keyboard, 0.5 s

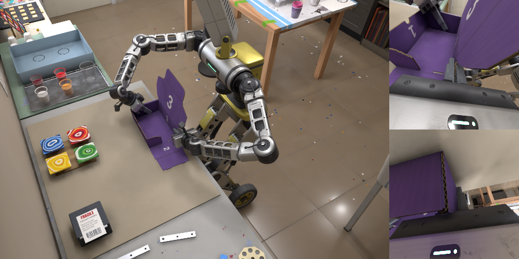R -232 1162 1240, 56 79 26, -44 1 90, 14. L -83 1140 1077, -45 38 81, 88 4 47, 3. Base. Camera 1196, 0 72 69, 100 0 0

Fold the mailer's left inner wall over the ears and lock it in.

L> x3
